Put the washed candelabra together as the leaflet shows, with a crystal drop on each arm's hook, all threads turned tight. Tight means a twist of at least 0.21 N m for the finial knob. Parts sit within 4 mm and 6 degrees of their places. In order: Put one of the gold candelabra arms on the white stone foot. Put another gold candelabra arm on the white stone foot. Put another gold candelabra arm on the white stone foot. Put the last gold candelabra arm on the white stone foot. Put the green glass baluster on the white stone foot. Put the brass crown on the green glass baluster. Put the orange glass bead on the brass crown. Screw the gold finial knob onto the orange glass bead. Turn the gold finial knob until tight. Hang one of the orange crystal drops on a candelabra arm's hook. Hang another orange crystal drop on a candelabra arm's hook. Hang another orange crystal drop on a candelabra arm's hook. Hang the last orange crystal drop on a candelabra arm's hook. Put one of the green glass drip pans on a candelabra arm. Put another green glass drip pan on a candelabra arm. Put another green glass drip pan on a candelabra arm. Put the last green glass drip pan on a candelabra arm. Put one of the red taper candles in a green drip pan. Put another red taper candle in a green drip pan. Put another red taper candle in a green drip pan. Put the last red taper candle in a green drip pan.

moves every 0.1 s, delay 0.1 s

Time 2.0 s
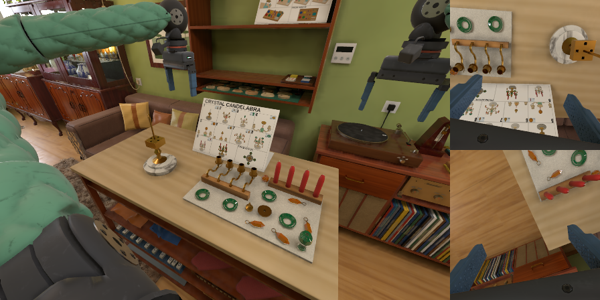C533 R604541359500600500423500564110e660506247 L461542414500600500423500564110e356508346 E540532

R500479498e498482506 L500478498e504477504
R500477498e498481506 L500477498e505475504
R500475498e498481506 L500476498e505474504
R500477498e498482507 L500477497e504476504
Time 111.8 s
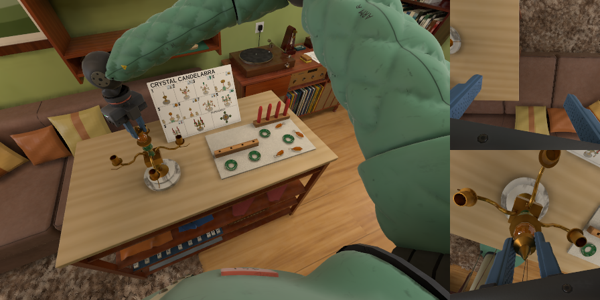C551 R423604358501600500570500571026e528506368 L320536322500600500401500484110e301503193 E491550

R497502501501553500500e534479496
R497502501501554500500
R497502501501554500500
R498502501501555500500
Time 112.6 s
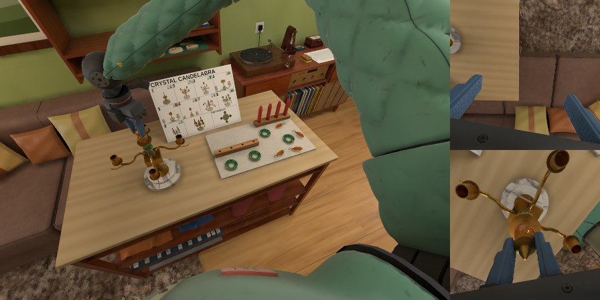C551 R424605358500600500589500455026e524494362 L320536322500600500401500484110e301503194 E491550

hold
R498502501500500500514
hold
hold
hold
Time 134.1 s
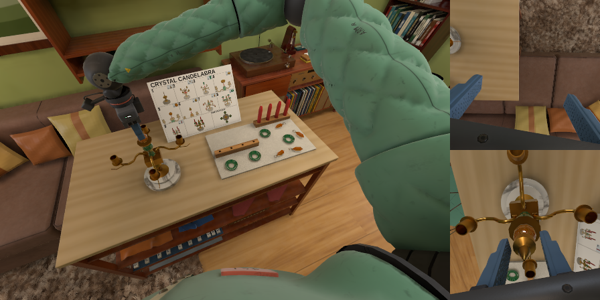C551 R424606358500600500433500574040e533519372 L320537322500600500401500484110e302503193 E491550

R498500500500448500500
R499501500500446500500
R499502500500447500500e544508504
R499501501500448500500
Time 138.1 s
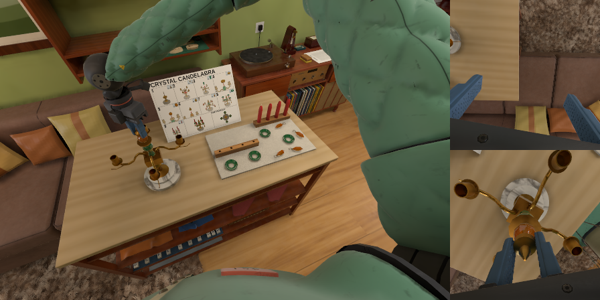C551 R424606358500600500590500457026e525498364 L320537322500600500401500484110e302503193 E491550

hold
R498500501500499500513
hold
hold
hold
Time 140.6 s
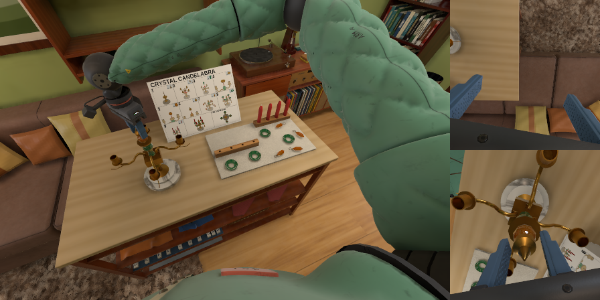C551 R423606358500600500409500541039e533521372 L320536322500600500401500484110e302503193 E491550

R499501500500446500500e543509504
R499501501500446500500
R498501500500446499500
R499502500500445499500
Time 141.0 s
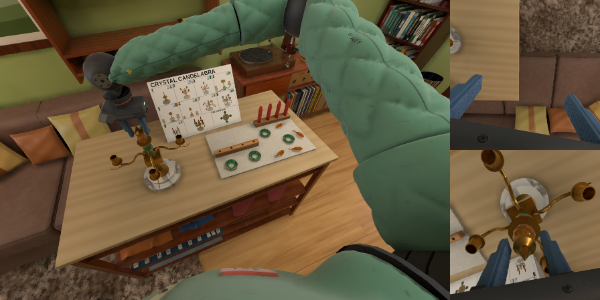C551 R424605358500600500404500473039e534524373 L320536322500600500401500484110e302503193 E491550

R499501500500450500500e544506503
R499501501499469500500
R498501500500488500500
R498501500500498500500
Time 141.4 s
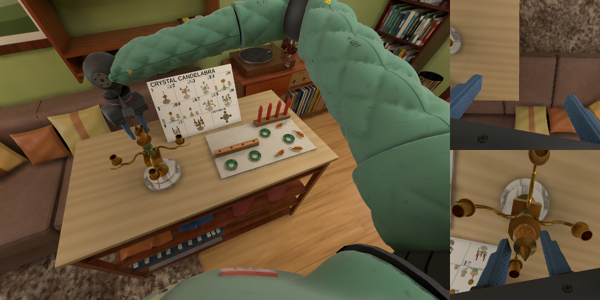C551 R424605358500600500434500425039e534527373 L320536322500600500401500484110e302503193 E491550

R499501500500500500460
hold
hold
hold
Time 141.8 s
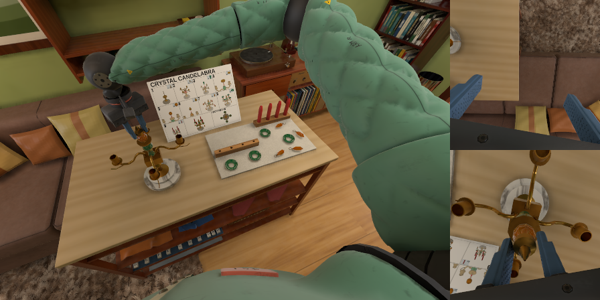C551 R424605358500600500434500425027e535527373 L320536322500600500401500484110e302503193 E491550

R498501500500504499500
R498501500500522499500
R498501500500542500500
R498501500500553500500
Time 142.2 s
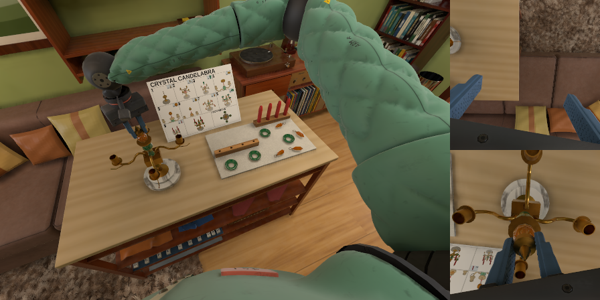C551 R423605358500600500420500440026e534526373 L320536322500600500401500484110e302503193 E491550

R498501500500555500500e541491501
R498501500500555500500
R498501500500554500500
R498501500500555500500e540489500
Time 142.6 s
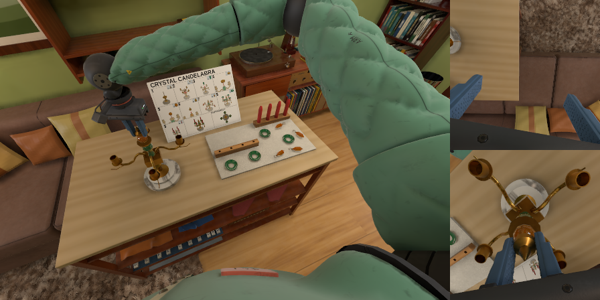C551 R423606358500600500403500524026e533523373 L320537322500600500401500484110e301504193 E491550

R498501500500556499500
R498501500500555499500
R498501500500555499500
R498501500500556500500e540488500
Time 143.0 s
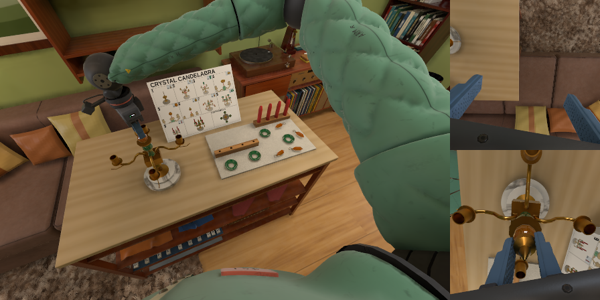C551 R423606358500600500451501587026e532518372 L320536322500600500401500484110e301503193 E491550

R498501500501554500500
R498501500501555500500
R498501500500554500500e538485499
R498501501500556500500
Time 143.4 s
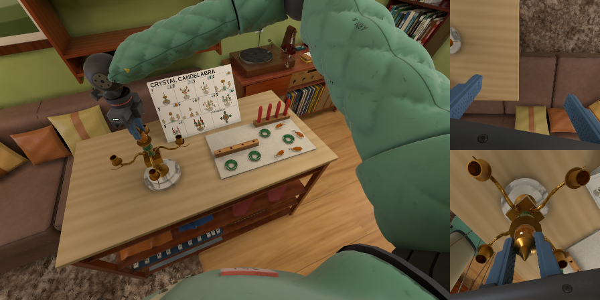C551 R423606357500600500527500596026e531513370 L320537322500600500401500484110e301504193 E491550

R498501501500556499500
R498501501500556499500
R498500501501555500500e537481497
R499500500501557500500
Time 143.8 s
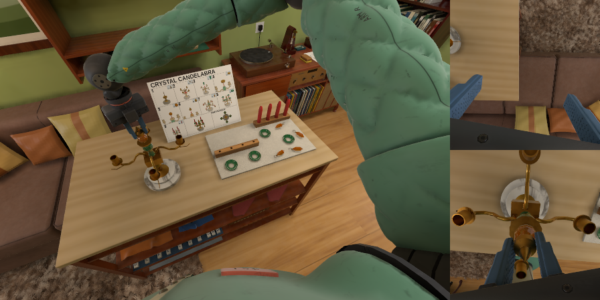C551 R423606358500600500583500556027e529509369 L320537322500600500401500484110e301504193 E491550

R499500499500553500500
R499500499500533500500
R498500500500514500500
hold
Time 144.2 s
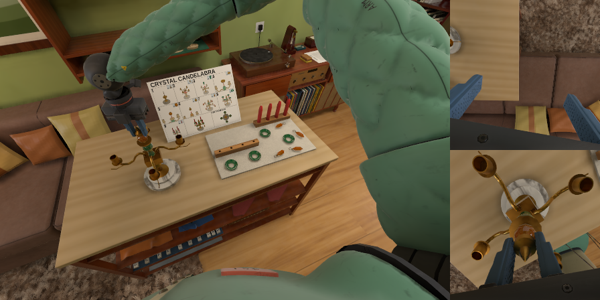C551 R424606358500600500600500500026e527502366 L320536322500600500401500484110e302503193 E491550

hold
R498500500500522500500e538489500
R498500500500540500500
R498500500500532500500
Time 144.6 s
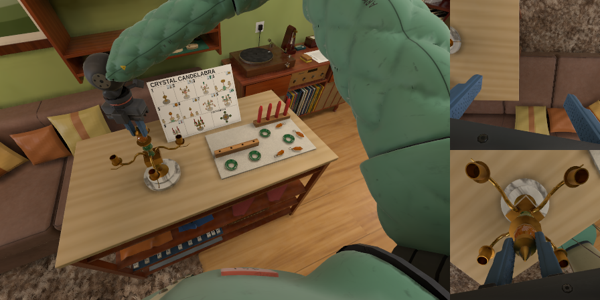C551 R423606357500600500598500481028e527501366 L320536322500600500401500484110e301503193 E491550

hold
R498500501500503500500
hold
hold
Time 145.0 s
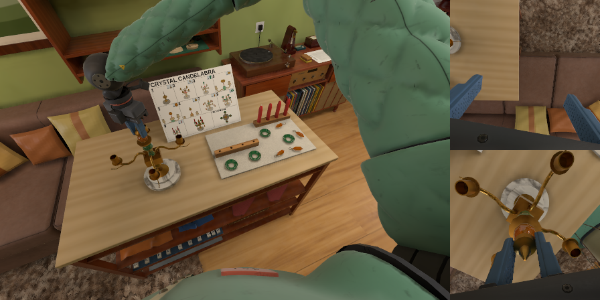C551 R424606357500600500592500461027e526498364 L320536322500600500401500484110e302503193 E491550

R498500501500510500500
R498500501500519500500
R498500501500515500500
R498500501500506500500
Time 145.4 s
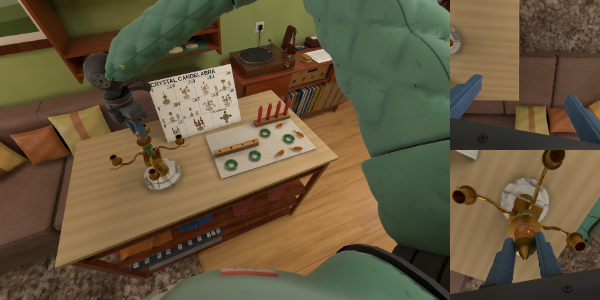C551 R423606358500600500585500447026e525497364 L320536322500600500401500484110e301503193 E491550

hold
hold
R498501501500501500516
hold
hold
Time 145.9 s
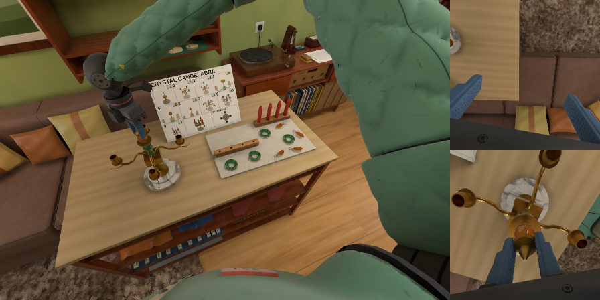C551 R423606358500600500583500445034e525497364 L320536322500600500401500484110e301503193 E491550

hold
hold
hold
R500500500
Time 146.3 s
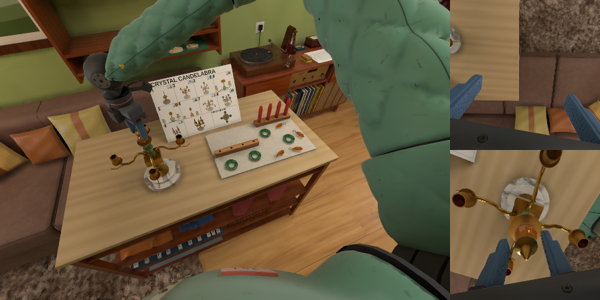C551 R423606358500600500583500445042e525497364 L320536322500600500401500484110e302503193 E491550

hold
R501500501
hold
hold
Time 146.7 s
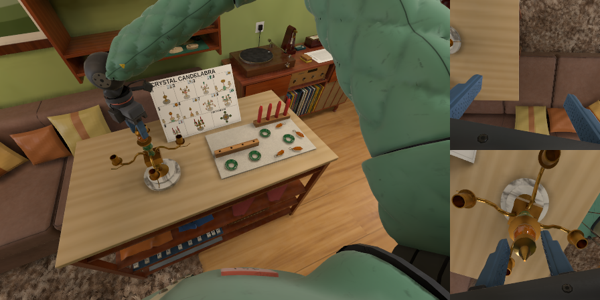C551 R424605358500600500583500445042e526496364 L320536322500600500401500484110e302503193 E491550

hold
R499490500
R499478500
R502473501501499499500
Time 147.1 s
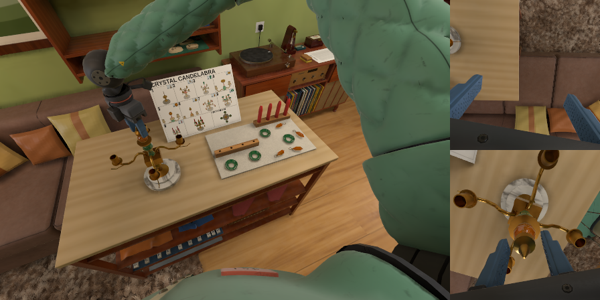C551 R424602358500600499583500445042e526496363 L320536322500600500401500484110e302503193 E491550

R506476502500497498497
R514481504500494498500
R523486507500492497500
R530493508500490496500e568493501
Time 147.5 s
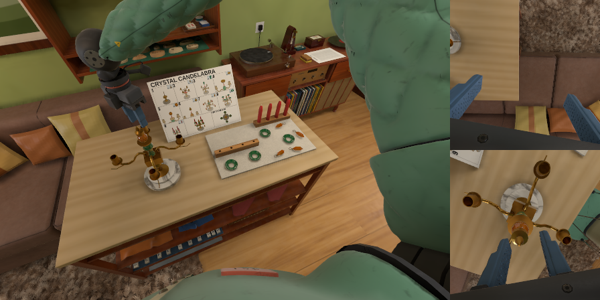C551 R430592359502600500587498451039e533490362 L320536322500600500401500484110e302503193 E491550

R534497508499488495500
R539501508499485494500
R544504510498483494500
R547508511498482493500
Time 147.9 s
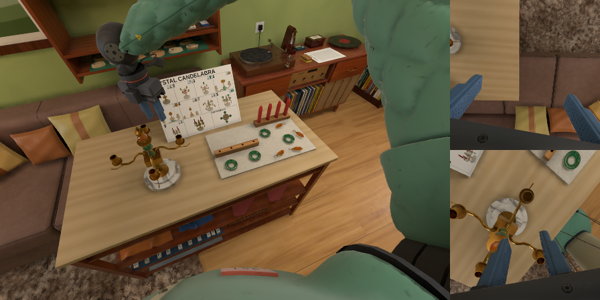C551 R447592363510600500595491471039e546489362 L320536322500600500401500484110e302503193 E491550

R546510511498482493500
R546512510497482493500e574508496
R546514511497482493500
R545515510496482493500
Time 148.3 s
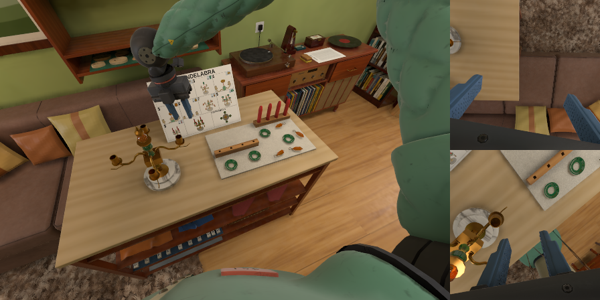C551 R467597367519598500598481497039e559491362 L320536322500600500401500484110e301504193 E491550

R546516510496482493500
R546518510496482493500
R544518510496483493500e567513490
R544519510495482493500e565514489
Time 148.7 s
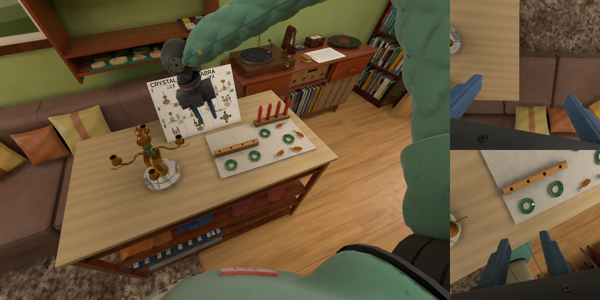C551 R484603371527596500594474521039e569495363 L320536322500600500401500484110e301504193 E491550

R543519510494482493500e565515488
R543521509494483493500
R543522509494483493500
R543523510493483492500e570536488
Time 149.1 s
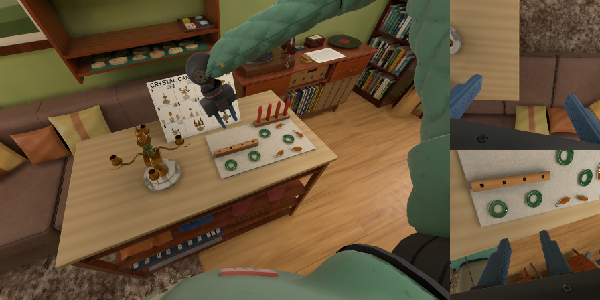C551 R505613375537593500581468550039e583500361 L319537322500600500401500484110e301504193 E491550

R541523510493483493500e569538487
R542524510492484493500e570538484
R542523509492483493500e566537482
R540525508492484493500e560532481
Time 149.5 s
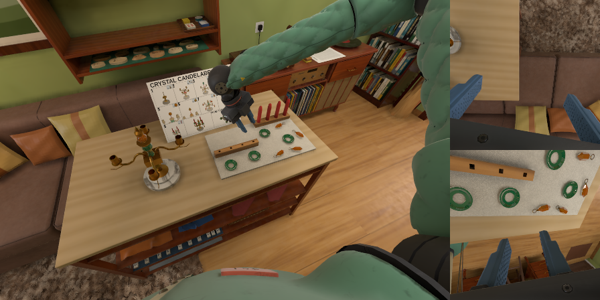C551 R521621379545589499565468569039e594510361 L319536322500600500401500484110e301504193 E491550

R540525508491484493500e554526480
R539525508491484493500e557533478
R540527508490484493500e556534477
R540528508490485493500e548525478
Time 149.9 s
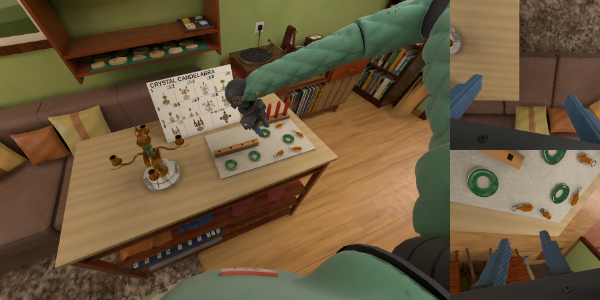C551 R541633383555584500541474588039e608524358 L319537322500600500401500484110e300504193 E491550

R539528508490485493500e547526477
R537528507490485494500e548532476
R537528507489486494500
R534526506490487494500
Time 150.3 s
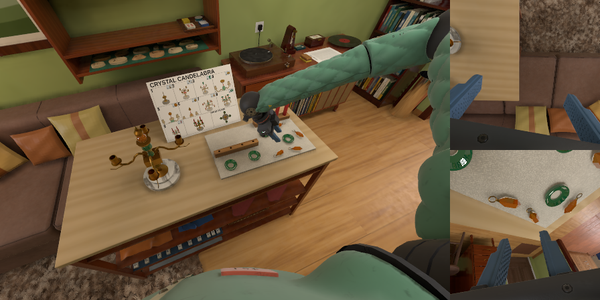C551 R555643386561579500521484596039e614532356 L319537322500600500401500484110e300504193 E491550

R528524505491489495500e533522480
R527525504492491495500e538529477
R527525504493492496500
R524522502495494497500
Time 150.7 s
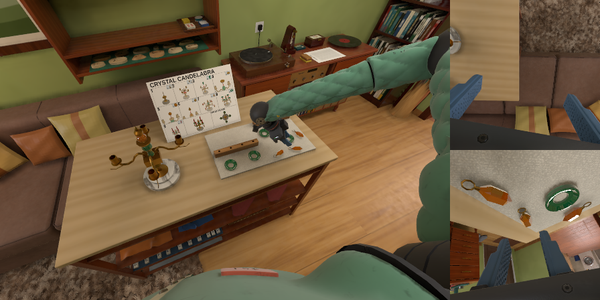C551 R570655388568574500504497600039e621541352 L319537322500600500401500484110e300504193 E491550

R516517501e529517480
R507510500499499500500e525516482
Re522509484
hold
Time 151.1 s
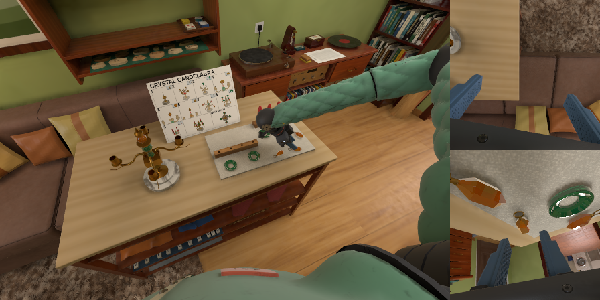C551 R575660389568573500501500600039e624545350 L319537322500600500401500484110e300504193 E491550

hold
hold
hold
R497501499
R496501499
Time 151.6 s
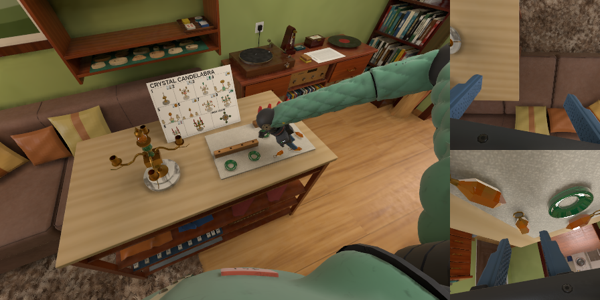C551 R575660389568573500501500600039e624545350 L319537322500600500401500484110e300504193 E491550

hold
hold
hold
R503507499
R509513499500501500500
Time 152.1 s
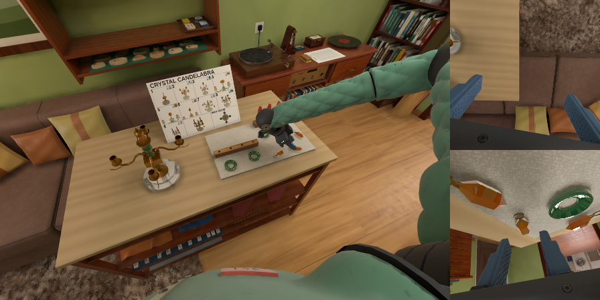C551 R575660389568573500501500600039e624545350 L319537322500600500401500484110e300504193 E491550

R513517498e527519479
R513516499499501500500e529525477
R511514498e527522478
R507509499
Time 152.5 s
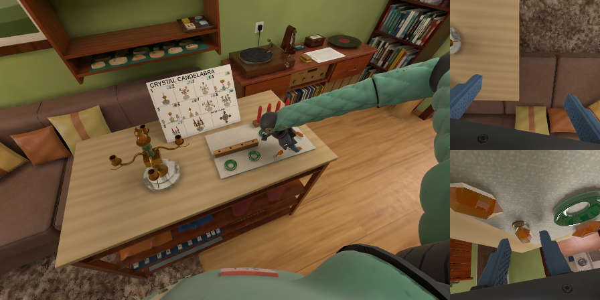C551 R580666389568573499502500600039e628550348 L319537322500600500401500484110e300504193 E491550

hold
hold
R497500500500500500461
hold
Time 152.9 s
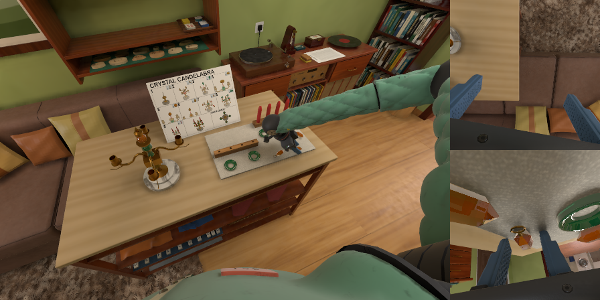C551 R582668389568573498502500600039e629552346 L319537322500600500401500484110e300504193 E491550

hold
hold
hold
hold
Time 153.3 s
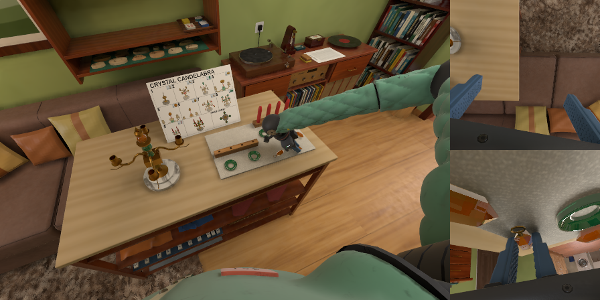C551 R582668389568573498502501600019e629552346 L319537322500600500401500484110e300504193 E491550

hold
hold
R498491499
R497480499501501501500
R495470499504502503500
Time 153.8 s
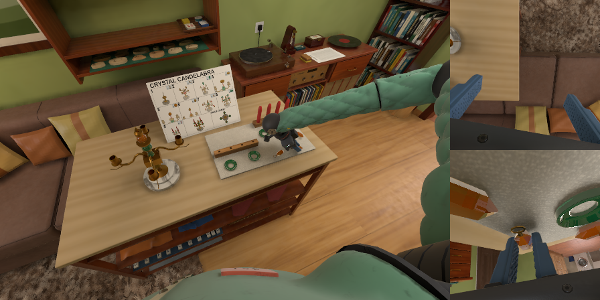C551 R582666389568573499502500600019e630552346 L319537322500600500401500484110e300504193 E491550

R493467499506504505500
R489467499508505506500
R486469499509506507500
R482472498509506508500e528493473
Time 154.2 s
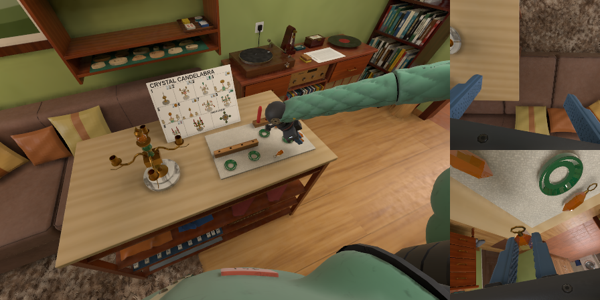C551 R579652389562578503508491599019e635546341 L319537322500600500401500484110e300504193 E491550

R479474497509506508500
R475476496509506508500
R472478495510506509500
R470481494510507509500
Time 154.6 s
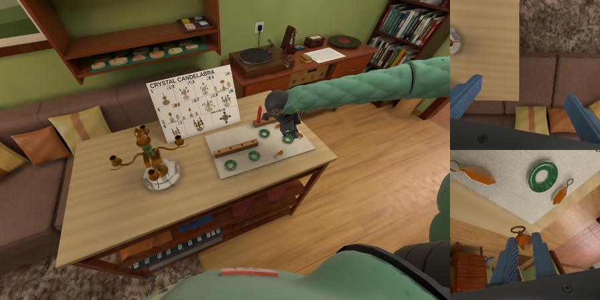C551 R571641388553584509518479596019e639543338 L319537322500600500401500484110e300504193 E491550

R466482493510508510500
R462485491509508511500e517502482
R458487490510508512500
R457489489510509512500
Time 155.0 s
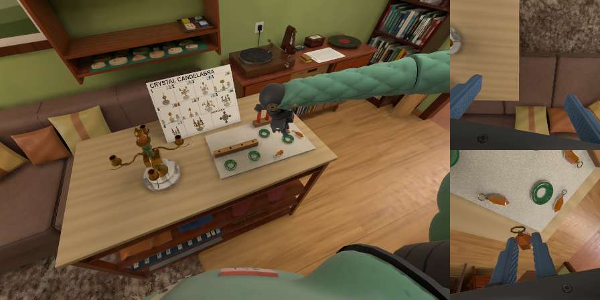C551 R555632384540590518534468588019e637540339 L319536322500600500401500484110e300504194 E491550

R454490487510509513500
R454493485509509513500e518510484
R454495485509509514500e518509484
R454497484509510514500e517510485
